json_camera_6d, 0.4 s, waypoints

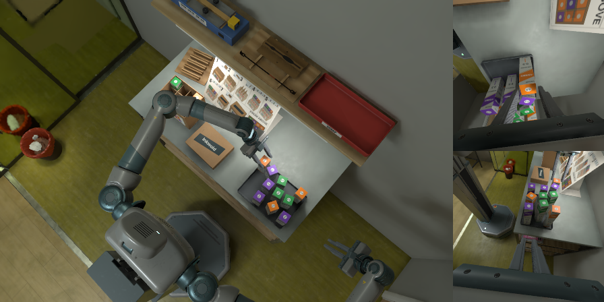R 425 386 1388, -39 -12 91, 64 -74 18, 16. L 183 44 1586, 43 55 72, 66 -73 17, 53. Base. Camera 1723, -5 -28 -96
{"right": {"position": [0.425, 0.386, 1.388], "rotation": [-0.654, -0.658, -0.373, 0.645, -0.743, 0.179], "gripper": 0.016}, "left": {"position": [0.183, 0.044, 1.586], "rotation": [-0.620, -0.399, 0.676, 0.659, -0.732, 0.173], "gripper": 0.053}, "base": [0.000, 0.000, 0.000]}

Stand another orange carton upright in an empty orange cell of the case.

{"right": {"position": [0.425, 0.386, 1.388], "rotation": [-0.656, -0.655, -0.375, 0.643, -0.745, 0.176], "gripper": 0.016}, "left": {"position": [0.183, 0.046, 1.592], "rotation": [-0.620, -0.406, 0.671, 0.667, -0.723, 0.179], "gripper": 0.053}, "base": [0.000, 0.000, 0.000]}
